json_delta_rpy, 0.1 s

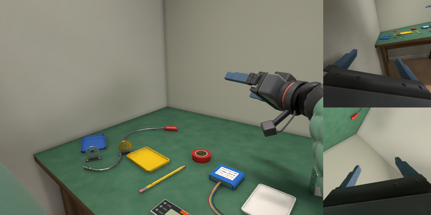R 422 -742 1056, 97 24 2, -21 81 54, 99. L 408 172 909, 69 -72 -7, -67 -60 -43, 110. Camera -65 -431 1171, 94 -18 -29, -20 -98 -5

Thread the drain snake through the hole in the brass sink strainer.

{"right": {"position": {"x": 5.2, "y": 16.6, "z": -0.8}, "rotation": {"roll": 9.1, "pitch": -1.4, "yaw": -1.8}, "grip": 0.85}, "left": {"position": {"x": 0.1, "y": 0.6, "z": 0.0}}}
